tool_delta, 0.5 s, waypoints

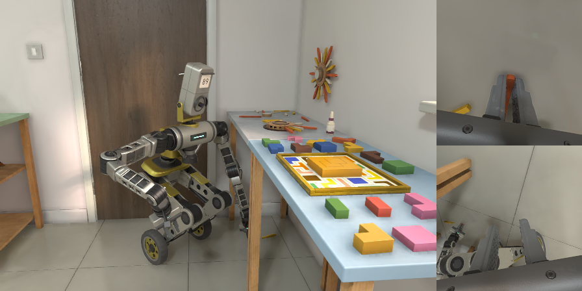R -180 651 1098, 21 92 34, -82 35 -45, 28. L 219 1129 1810, 19 98 6, -87 14 47, 10. Base. Camera 1145, 0 26 97, 100 0 0

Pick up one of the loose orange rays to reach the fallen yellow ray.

L494506497499500502498 B500500500
